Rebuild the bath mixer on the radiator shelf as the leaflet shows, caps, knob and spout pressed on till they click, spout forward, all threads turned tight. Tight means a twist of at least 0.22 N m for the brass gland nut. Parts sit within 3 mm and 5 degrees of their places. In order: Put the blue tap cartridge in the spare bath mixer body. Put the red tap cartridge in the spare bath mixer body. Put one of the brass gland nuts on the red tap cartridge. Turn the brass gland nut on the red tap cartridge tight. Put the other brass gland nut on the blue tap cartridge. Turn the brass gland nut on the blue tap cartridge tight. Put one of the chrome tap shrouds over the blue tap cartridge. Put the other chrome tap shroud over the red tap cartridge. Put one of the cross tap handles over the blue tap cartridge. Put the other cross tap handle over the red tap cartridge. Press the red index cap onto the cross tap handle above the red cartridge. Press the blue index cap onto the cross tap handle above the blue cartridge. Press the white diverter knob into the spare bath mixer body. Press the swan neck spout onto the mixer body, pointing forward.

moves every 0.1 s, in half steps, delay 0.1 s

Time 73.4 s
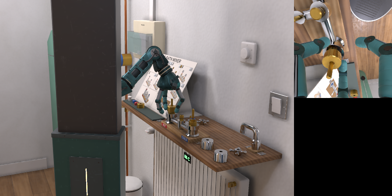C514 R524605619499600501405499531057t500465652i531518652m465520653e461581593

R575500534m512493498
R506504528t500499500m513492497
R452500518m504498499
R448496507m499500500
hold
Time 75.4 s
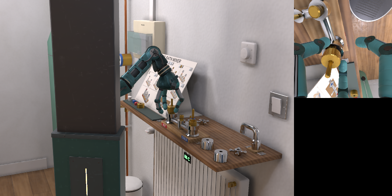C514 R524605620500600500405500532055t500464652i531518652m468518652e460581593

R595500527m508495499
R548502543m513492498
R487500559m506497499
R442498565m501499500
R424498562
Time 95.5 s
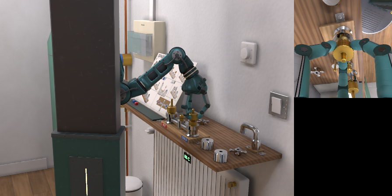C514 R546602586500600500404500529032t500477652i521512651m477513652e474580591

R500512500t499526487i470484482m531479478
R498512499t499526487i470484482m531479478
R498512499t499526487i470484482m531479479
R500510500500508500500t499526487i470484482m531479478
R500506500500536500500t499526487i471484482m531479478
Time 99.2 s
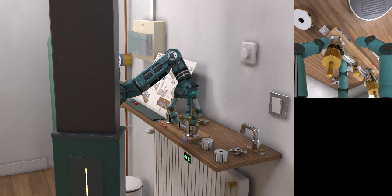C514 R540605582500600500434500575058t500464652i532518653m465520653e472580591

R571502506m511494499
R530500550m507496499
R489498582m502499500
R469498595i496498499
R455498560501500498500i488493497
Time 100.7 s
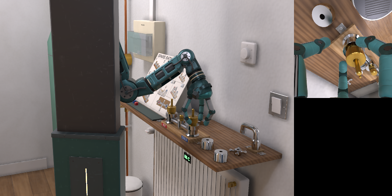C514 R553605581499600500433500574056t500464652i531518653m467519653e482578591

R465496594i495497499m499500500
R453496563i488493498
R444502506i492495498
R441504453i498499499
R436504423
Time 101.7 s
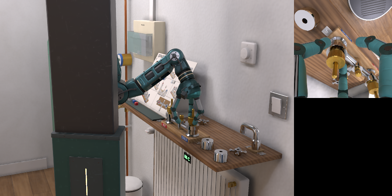C514 R543605581500600501433500574063t500466652i531518653m458524654e475579591

R534502546m509495499
R487498577m502499500
R464496596i495497499
R453496565i488493497
R444502506i491495498m499501500
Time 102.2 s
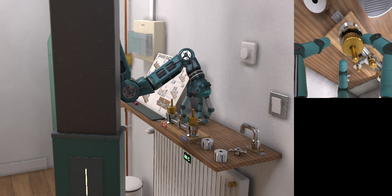C514 R550605590500600500433500574059t500464652i537522654m470517652e481578595

R441504453i498499499
R436504423i501500500
R464502428t500512499i502501501
R519496447t500508499
R567498471t500501500
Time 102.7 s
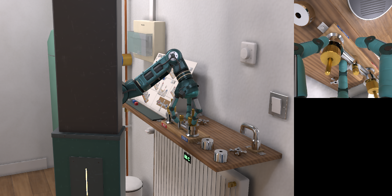C514 R539605583500600500433500574056t500463652i531518652m469518652e469581592

R595500482
R561502505m513492498
R495502535
R459498540m502499500
R464494525
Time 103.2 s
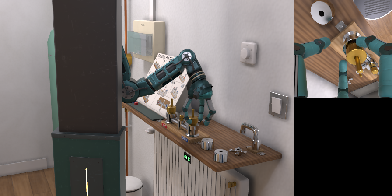C514 R551606583499600500433499575055t500464652i532518653m469518652e479578592

hold
hold
hold
hold
hold
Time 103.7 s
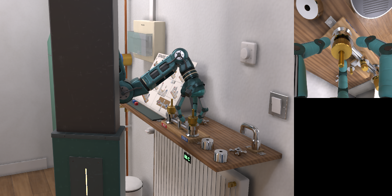C514 R546605586500600500433500575055t500464652i532518653m469518652e477579593

R496500499
R500500500
R504502500
hold
hold
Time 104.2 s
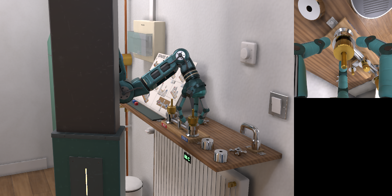C514 R547605586500600500433500575055t500464652i532518653m469518652e478579593

hold
R458498492
R429498485
R468500472
R536500465
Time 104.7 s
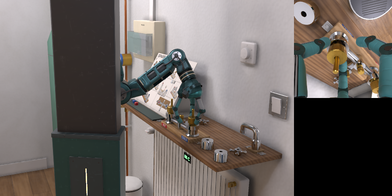C514 R540605584500600500433500575055t500464652i532518653m469518652e471580592

R582500468
R595500477
R562502516m512493498
R518500559m505497499
R481498585m501499500
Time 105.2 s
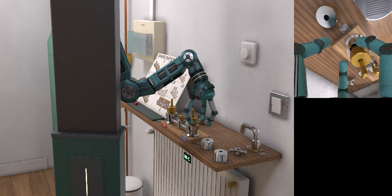C514 R554606580499600500433499575056t500464652i532518653m468518653e483577591

R465498594i496498499
R455498553i487492498m499501500
R443502492i491495498
R440502446i498499500
R441502425
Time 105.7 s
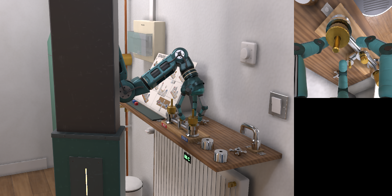C514 R546605593502600499433502574057t500460653i531518652m469518652e476579594

R481500434t500509498
R535498454t500504499
R579498473t500501500
R597500483t500499501i501500500m510494499
R568502514m514492498
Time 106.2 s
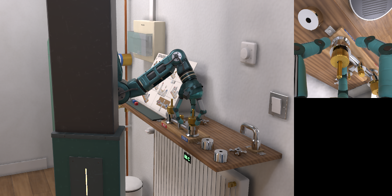C514 R545605580500600500433500574063t500465652i531518653m458524654e477579591

R522500554m506497499
R480498583m501500500
R461498594
R450498560i487493498
R442502501i490494498m499501500
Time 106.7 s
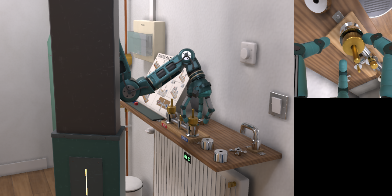C514 R550605590500600500433500574060t500464653i539522654m470517652e481578595

R441504449i497498500
R442504423t500505499i501500500
R479500429t500510498
R534496451
R578496473t500501500
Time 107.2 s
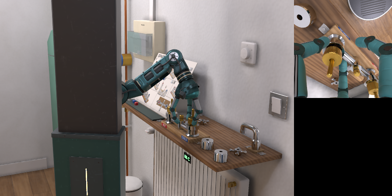C514 R540606582500600501433499574057t500463653i531518652m467519653e470580592

R596500484t500499500m511493498
R570502515m515491497
R524502553m506497499
R481498581m501500500
R459496593i497498500m498501501
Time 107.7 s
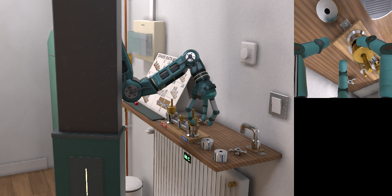C514 R555606582499600499433500575056t500464652i534520653m470517652e483577592

R443498574i492495499
R440502511498502499500i489493498
R440506457500488500500i497498499
R439504426502476505500
R453502439502470505500t500510499i501501500
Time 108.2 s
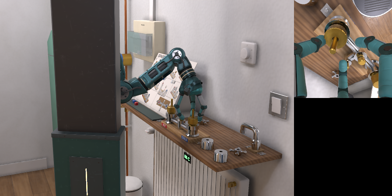C514 R544605592502600499430502571060t500455653i530517652m469518653e473580593

R488496476500468500500t500510499
R514498508498466499500t500502500
R530502516498466499500t500499500
R536506512500466500500
R533504504502466501500
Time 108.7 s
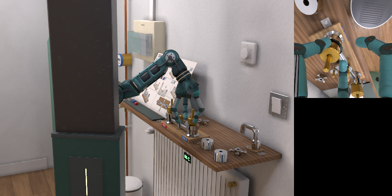C514 R540605584500600499412501548055t500464653i531518652m469518653e469581591

R522500498500466500500
R515498500501466498500
R509498504501478498500
R507500505
hold
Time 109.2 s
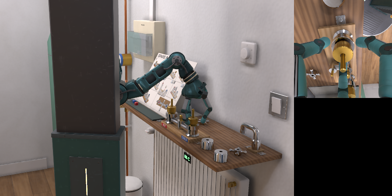C514 R547606585500600500402500522055t500464652i531518652m469518653e472580590

hold
hold
hold
R496498500
R494498504
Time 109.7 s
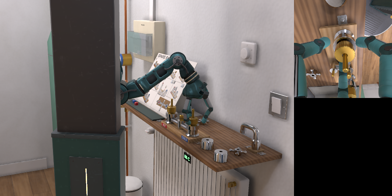C514 R547606585500600500402500522055t500464652i531518652m469518653e472580590

R492498503
hold
hold
R498500499m501500500
Rt500505500i496498500m504497500
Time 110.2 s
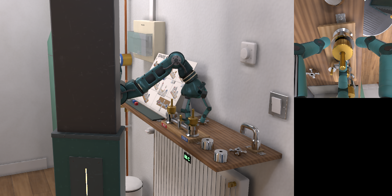C514 R546606586500600500402500522055t500464652i531518652m469518653e471580590

hold
Rt500505500m504497500
Rt500505500i496498500m504497500
Rt500505500i496498500m504497500
Rt500505500m504497500
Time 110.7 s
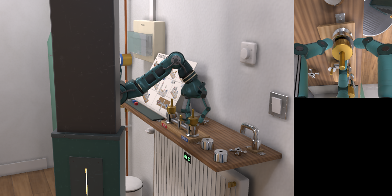C514 R546606586500600500402500522044t500470652i527516652m474515653e471580590

Rt500505500i496498500m505497500
Rt500500499m500500499
Rt500499499i496498500m500500499
Ri496498500
Rt500501500i499500500m501499500
Rt500511497i488493495m514492495
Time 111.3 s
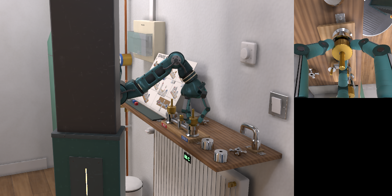C514 R546606586500600500402500522037t500472652i521512653m475514653e471580590

Rt500518493i480489489m522487489
Rt500519492i478487487m524486487
R500498500500506500500
R500498500500516500500
R500498500500522500500t500519491i478487486m524486486
R500498500500524500500t500522490i475485484m528484484
R500498500500522500500t500524488i472484482m530483481
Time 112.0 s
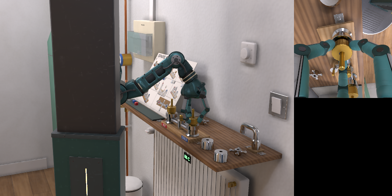C514 R546606586500600500405500530033t500474652i520511651m477513652e471580591

R500500500500494500500t500525487i471483481m532482480
hold
hold
hold
hold
Rt500517493i480489489m522487489
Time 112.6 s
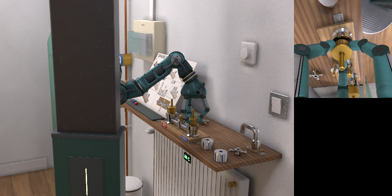C514 R546606585500600500405500531032t500475652i519511651m477513652e471580591

R500498500t500504499i495497498m506497498
Rt500499500i501500500m499500500
R500498500t500499500
Rt500499500i501501500m499501500
Rt500498500i501501500m499501500
Rt500493500i508505500m494503500
Rt500487500i513508500m489506500
Rt500488500i513508500m489506500
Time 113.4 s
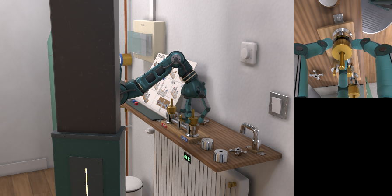C514 R546605585500600500405500531046t500467652i525515652m472516653e471580591

Rm493504500
hold
hold
R500492500
R500472500500502500500
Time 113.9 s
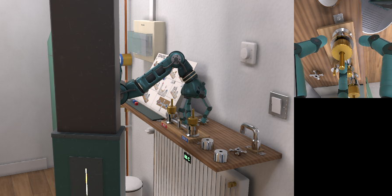C514 R546605585500600500405500531068t500457652i536521652m463521653e471580591

R501452498500508500500
R506442491500518500500
R509448482500528500500
R516468470499534502500
R521490463499536502500
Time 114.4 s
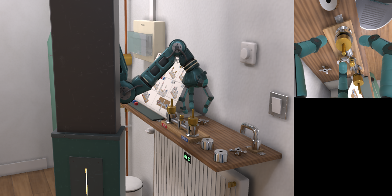C514 R547594583501600500411501545068t500457652i537521652m463521653e479578591

R523508458499536502500
R524520456500538500500
R524530456500538500500
R523534458500538500500
R523536458498540499500
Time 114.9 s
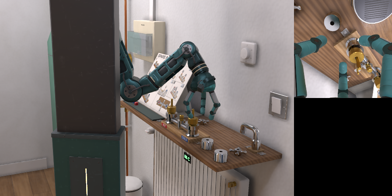C514 R553598572500600500430499572068t500457652i537521652m463521653e486576589

R520538461498538499500
R517538468498532499500
R511534477500526500500
R506520490
hold
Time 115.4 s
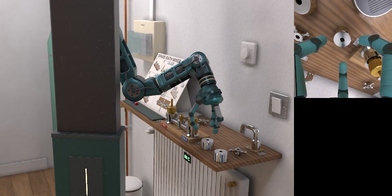C514 R557607564499600501454499589068t500457652i537521652m463521653e489575587

R499498502498500499500
hold
R500500500
R500508500t500504500i497498500m503498500
R500526500501504498500t500505499i495497499m506497498
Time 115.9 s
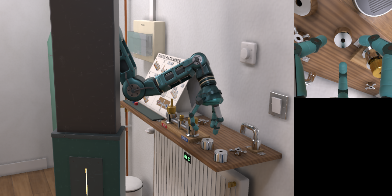C514 R558607564500600500454500589068t500458652i536521652m463521653e489575587

R499544502501508498500t500501500i500500501m501500500
R499558502500510500500t500503500i497498500m504498500
R501560503500506500500t500510498i488493497m512493497
R500550500t500500501i499500500m500500501
R500532500t500497501m496502501
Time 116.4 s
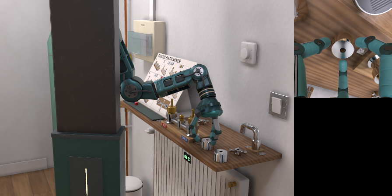C514 R558619564500600500459500591048t500467651i528516651m473516651e487576587

R498516499i507504502
Rt500498500i503502501
hold
hold
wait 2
R504500501
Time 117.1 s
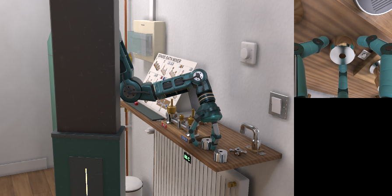C514 R558623564500600500459500591061t500461653i534520653m467519653e485576587

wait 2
R500500500
hold
Rt500501500i499499500m501499500
Rt500505500i495497500m504497500
hold
Rt500505500i495497500m504497500
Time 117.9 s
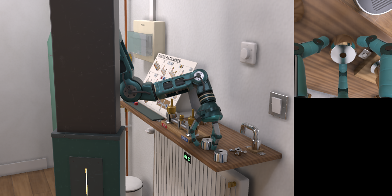C514 R558623564500600500459500591058t500463653i532519653m468519653e486576587

Rt500505500i495497500m504497500
Rt500505500i495497500m504497500
Rt500501500i499500500m504497500
Rm504497500
Rt500509497i489493496m509495497
R500500500t500520493i475486489m521488490
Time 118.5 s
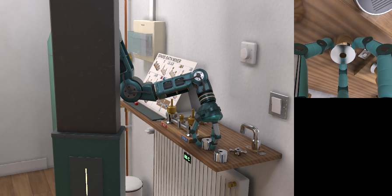C514 R558622564500600500459500591046t500468653i528516653m474515653e486576587

Rt500529487i466480480m531482481
R500484500i466480479m531482480
R500462500500498500500t500528487i466480479m531482481
R499432504500490500500
R497410507500480500500m530483482
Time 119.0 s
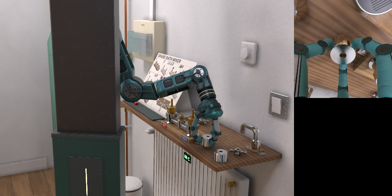C514 R558618564500600500458500591042t500470652i526515653m476514652e486576587

R493402512500472500500i466480479
R490408520500470500500
R485424528502472501500
R482438536501472503500
R476456544499470502500
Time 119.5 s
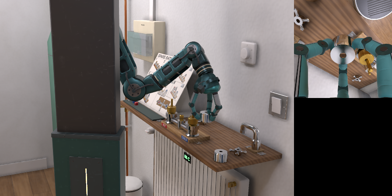C514 R555595569501600501438500578042t500470652i526515653m476514652e489575587

R473470552500468500500
R469482557502468501500
R469490557502468501500
R475502548500470500500
R482516534500476500500
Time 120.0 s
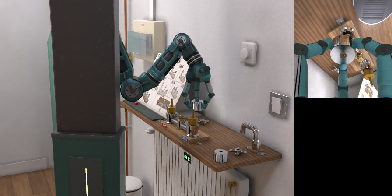C514 R548589583501600500418500558042t500470652i526515653m476514652e486576591

R490530520502482501500i467479479
R495536507502488501500i467479479
R500528500500492500500i467479479
R501514498i467479479
Ri467479479
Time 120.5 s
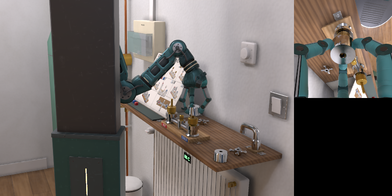C514 R547596586500600500411500546042t500470652i526515652m476514652e479579592

Ri467479479
Ri467479479
R497500501i467479479
R495504502i467479479
R495508502i467479479
R497510501i467478479
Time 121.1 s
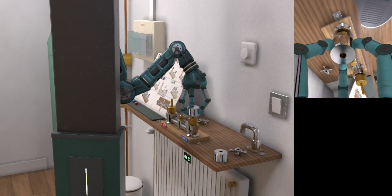C514 R546597586500600500412500547042t500470652i526515652m476514652e478579592

R500510500i467478479
R502512501i467478479
R500512500i467478479
R500512500i467478479
R500512500i467478479
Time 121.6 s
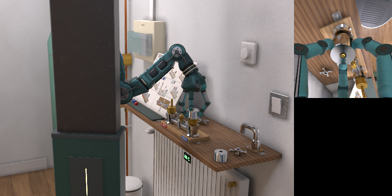C514 R546600586500600500411500547042t500470652i526515652m476514652e476579592

R500512500i467478479
R498512499i467478479
R500510500i467478479
R500512500i467478479
R500512500i467478479
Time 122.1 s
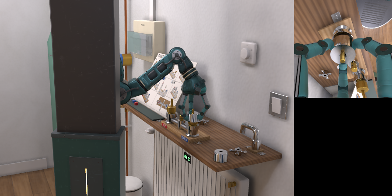C514 R546603586500600500412500547042t500470652i526515652m476514652e474580591

R500512500i468478479
R500510500i468478479
R500512500i468478479
R498512499i468478479
R500510500i468477479
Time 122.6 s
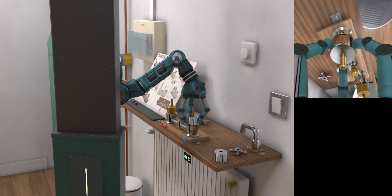C514 R546606586500600500411500547042t500470652i526515652m476514652e472580591

Ri468477479
R500502500i468477479
Ri468477479
Ri468477479
Rt500519493i478484489m521488490
Rt500504498i494496498m505497498
R500500500t500499500i501500500m499500500
